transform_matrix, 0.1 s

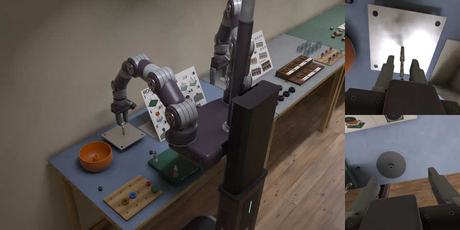R 283 -344 306, -1 0 -100, 0 -100 0, 94. L 546 121 128, 0 0 -100, -3 -100 0, 32. Base. Camera -692 1011 1219, 57 -59 -57, -71 -70 0
right matrix: 1.000 0.001 -0.008 0.283 0.001 -1.000 0.004 -0.344 -0.008 -0.004 -1.000 0.306; gripper: 0.094
left matrix: 1.000 -0.031 -0.004 0.546 -0.031 -1.000 0.002 0.121 -0.004 -0.002 -1.000 0.128; gripper: 0.032
base: 0.000 0.000 0.000

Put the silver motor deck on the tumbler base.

right matrix: 1.000 0.000 -0.009 0.283 0.000 -1.000 0.004 -0.344 -0.009 -0.004 -1.000 0.306
left matrix: 1.000 -0.031 0.000 0.547 -0.031 -1.000 0.001 0.121 0.000 -0.001 -1.000 0.100
